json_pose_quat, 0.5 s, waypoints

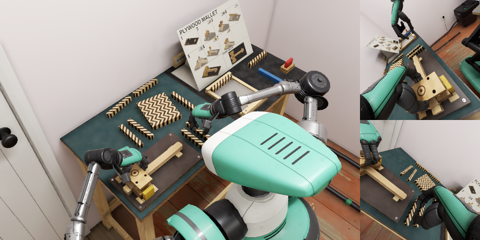R 420 -105 153, 0 0 -100, 98 20 0, 26, tips 15 26 125, 24 67 125, 6 67 125, -10 40 66, -22 39 60. L 444 168 93, 1 -3 -100, -14 99 -3, 52, tips 14 -11 124, 24 -78 125, 6 -78 125, -10 -43 56, -22 -42 51. Base. Camera -173 442 1116, 53 -40 -75, -61 -79 0
{"right": {"position": [0.420, -0.105, 0.153], "rotation": [0.001, -0.633, -0.774, -0.001], "gripper": 0.026, "thumb": [0.015, 0.026, 0.125], "index": [0.024, 0.067, 0.125], "middle": [0.006, 0.067, 0.125], "ring": [-0.010, 0.040, 0.066], "little": [-0.022, 0.039, 0.060]}, "left": {"position": [0.444, 0.168, 0.093], "rotation": [0.006, -0.069, 0.997, -0.014], "gripper": 0.052, "thumb": [0.014, -0.011, 0.124], "index": [0.024, -0.078, 0.125], "middle": [0.006, -0.078, 0.125], "ring": [-0.010, -0.043, 0.056], "little": [-0.022, -0.042, 0.051]}, "base": [0.000, 0.000, 0.000]}

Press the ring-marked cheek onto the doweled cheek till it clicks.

{"right": {"gripper": 0.025, "ring": [-0.010, 0.041, 0.065], "little": [-0.021, 0.039, 0.060]}, "left": {"position": [0.444, 0.169, 0.088], "rotation": [0.007, -0.070, 0.997, -0.011], "gripper": 0.037, "thumb": [0.017, -0.049, 0.115], "index": [0.022, -0.059, 0.122], "middle": [0.005, -0.060, 0.120]}}
